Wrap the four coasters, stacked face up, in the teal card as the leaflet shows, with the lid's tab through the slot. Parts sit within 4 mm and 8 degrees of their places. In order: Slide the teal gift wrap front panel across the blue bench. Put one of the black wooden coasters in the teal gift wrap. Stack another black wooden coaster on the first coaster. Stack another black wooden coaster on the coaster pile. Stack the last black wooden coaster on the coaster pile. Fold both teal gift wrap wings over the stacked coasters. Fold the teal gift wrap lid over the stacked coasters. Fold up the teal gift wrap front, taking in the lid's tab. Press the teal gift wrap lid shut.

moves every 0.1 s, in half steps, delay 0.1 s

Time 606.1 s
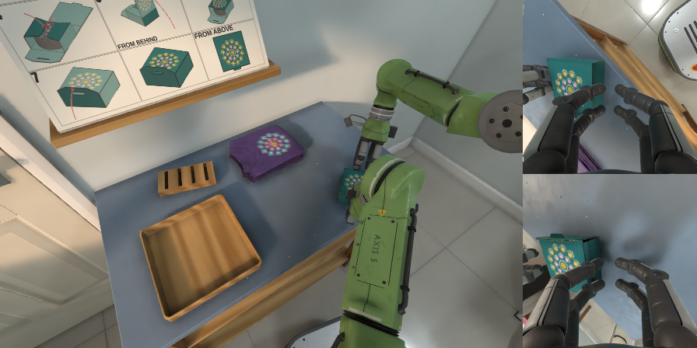C551 R576641371486591462531541586015t518484646i518515647m482516647r482484646e604560324 L561638331514592538469540414012t519514646i518486647m482486647r482514647e525590237

R497500495 L502516507
R497498489e499510489 L504504509500500500500e503498505
R496498484e499512489 L504498507
R498498487 L505498506
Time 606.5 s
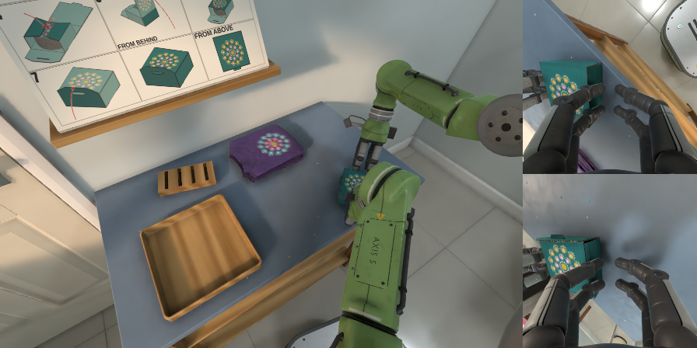C551 R575641370486591462531541586015t518484646i518515647m482516647r482485646e604561323 L562641333514591538469541414012t519514646i518486647m482486647r482514647e525590237

R497498489 L503498505
R498498493 L501500504
Rr500498501
Rr500497502 Lm500497500
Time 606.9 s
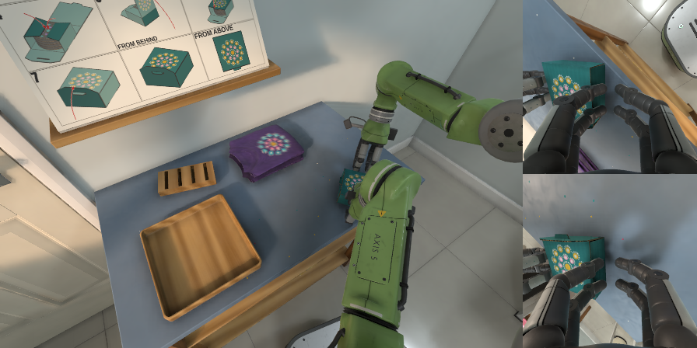C551 R575641369486591462531540586015t518485646i518515647m482516647r482487645e604562321 L562641334514591538468541414010t519514646i518488646m482488646r482514647e525590238

R501500502t500499501r500496502 L499500496i500497501
R504498507r500495502 L497498489i500496501m500496501
R506486514 L493486481
R507468519t500498500i500502500m500502500r500497500 L492468479t500502500i500497500m500497500r500503500
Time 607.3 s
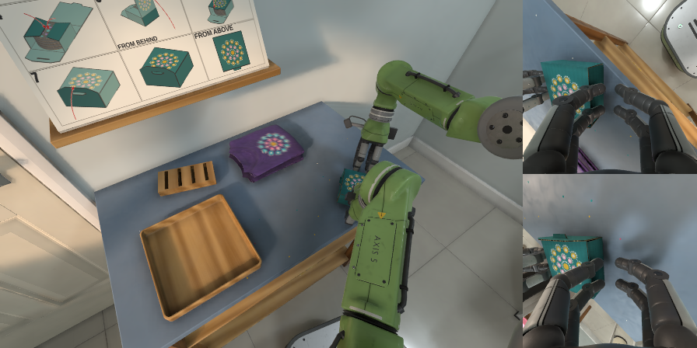C551 R576641370486591462531541586016t518484647i518515647m482516647r482484647e604561322 L562641333514591538469541414013t519514646i518486647m482485646r482514647e525590238

R507442519t500493500i500508500m500507500r500493499 L492444477t500508500i500492500m500493500r500508500
R507424519t500488500i500512500m500512500r500489499 L493426475t500513500i500488500m500488500r500513500
R508428517 L494430477t500511500i500489500m500489500r500511500
R507442512r500494500 L494444484
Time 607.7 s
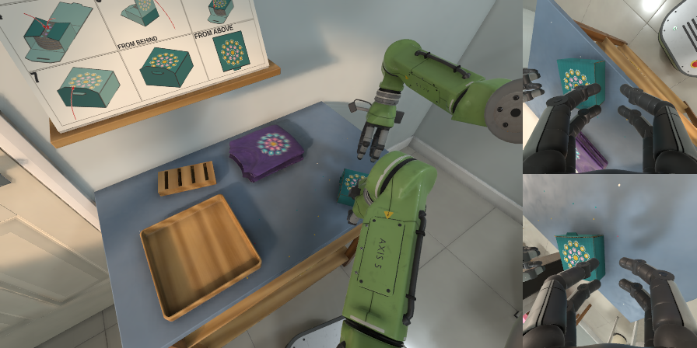C551 R577628375485592462531540586033t518475647i518524647m482524647r482476647e604556325 L560628328514591539469541414031t519524646i518477647m482477647r482523647e524589234

R505466506i500503500r500498500 L496468491
R501486502 L499486496
R501496498 Lr500501500
hold
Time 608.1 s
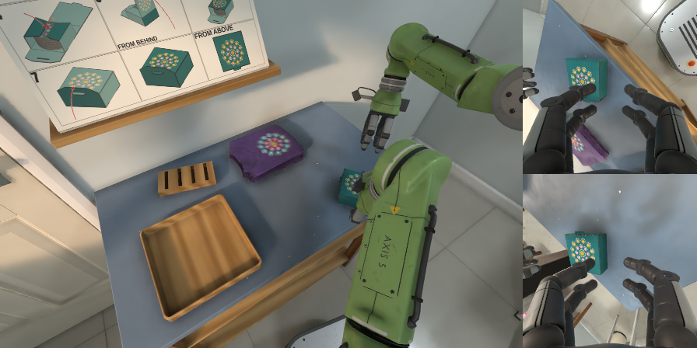C551 R578622376485591462531541586040t518472647i518528647m482528647r482472647e604551326 L560622327514591538469541414040t519528646i518472647m482472647r482527647e523588234

L499498498
hold
hold
L501500498
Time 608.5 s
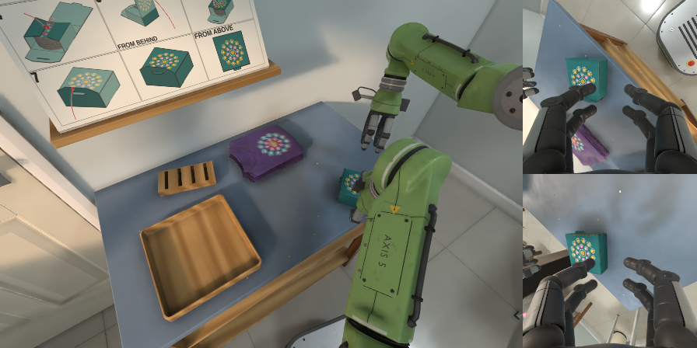C551 R578622376486591462531541586040t518472647i518528647m482528647r482472647e604551326 L560622327514591538469541414040t519528646i518472647m482472647r482528647e523588234

hold
hold
hold
hold
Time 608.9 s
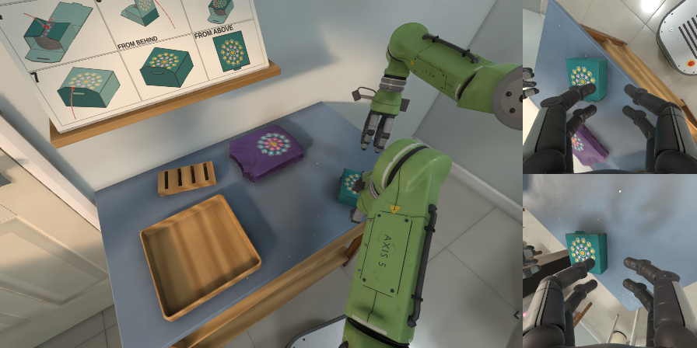C551 R578622376486591462531541586040t518472647i518528647m482528647r482472647e604551326 L560622327514591538469541414040t519528646i518472647m482472647r482528647e523588234

hold
